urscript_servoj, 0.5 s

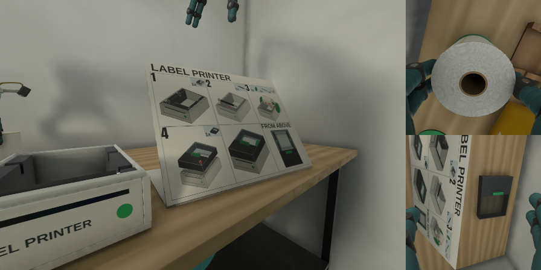R joints 152 29 -77 36 110 -100 -1, 603 34 385, 22 23 -95, 65 69 32, 126, tips 0 -75 146, 12 74 147, -12 74 147. L joints 94 97 -65 68 -77 88 -123, 526 571 92, 7 -3 -100, -48 -88 0, 80, tips 0 50 146, 12 -47 147, -12 -48 147. Torso joints 362. Base. Head 6 7. Camera 184 9 146, 99 10 -12, 10 -100 0
servoj([2.6541, 0.5114, -1.3505, 0.6311, 1.9184, -1.7413, -0.0130]) # right
rq_move(0) # right
set_thumb([0.000, -0.075, 0.146]) # right
set_index([0.012, 0.074, 0.147]) # right
set_middle([-0.012, 0.074, 0.147]) # right
servoj([1.6417, 1.6907, -1.1367, 1.1927, -1.3459, 1.5314, -2.1395]) # left
rq_move(93) # left
set_thumb([0.000, 0.050, 0.146]) # left
set_index([0.012, -0.047, 0.147]) # left
set_middle([-0.012, -0.048, 0.147]) # left
set_torso([0.362])
set_base([0.000, 0.000, 0.0000])
set_head([0.0990, 0.1212])

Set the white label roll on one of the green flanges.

servoj([1.6413, 1.6920, -1.1373, 1.1932, -1.3469, 1.5340, -2.1396]) # left
rq_move(70) # left
set_thumb([0.000, 0.057, 0.146]) # left
set_index([0.012, -0.055, 0.147]) # left
set_middle([-0.012, -0.055, 0.147]) # left
set_base([0.000, 0.000, 0.0004])
set_head([0.0962, 0.1212])
